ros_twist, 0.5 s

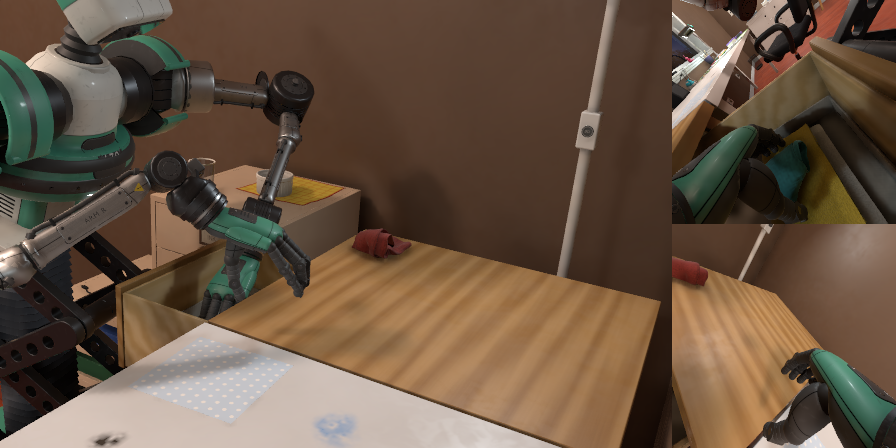R 524 -136 247, 19 8 -98, 91 36 21, 70, tips 15 4 124, 21 89 125, 4 90 125, -12 90 121, -28 92 108. L 361 30 62, 0 -4 -100, 6 100 -4, 85, tips 15 3 124, 21 -97 126, 4 -96 126, -13 -97 122, -27 -96 106. Base. Camera 892 -984 670, -29 90 -33, 94 33 7

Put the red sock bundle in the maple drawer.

right_twist: {linear: {x: 0.000, y: 0.000, z: 0.000}, angular: {x: 0.00, y: 0.00, z: 0.00}}
right_gripper: {position: 0.071}
right_thumb: {thumb_x: 0.000, thumb_y: 0.000, thumb_z: 0.000}
right_index: {index_x: 0.000, index_y: 0.000, index_z: 0.000}
right_middle: {middle_x: 0.000, middle_y: 0.000, middle_z: 0.000}
right_ring: {ring_x: 0.000, ring_y: 0.000, ring_z: 0.000}
right_little: {little_x: 0.000, little_y: 0.000, little_z: 0.000}
left_twist: {linear: {x: 0.000, y: 0.007, z: 0.029}, angular: {x: 0.02, y: 0.00, z: 0.00}}
left_gripper: {position: 0.096}
left_thumb: {thumb_x: -0.001, thumb_y: 0.010, thumb_z: -0.002}
left_index: {index_x: 0.000, index_y: -0.010, index_z: -0.002}
left_middle: {middle_x: 0.000, middle_y: -0.010, middle_z: 0.000}
left_ring: {ring_x: 0.000, ring_y: -0.010, ring_z: 0.000}
left_little: {little_x: 0.000, little_y: -0.007, little_z: -0.005}
cmd_vel: {linear: {x: 0.000, y: 0.000}, angular: {z: 0.000}}
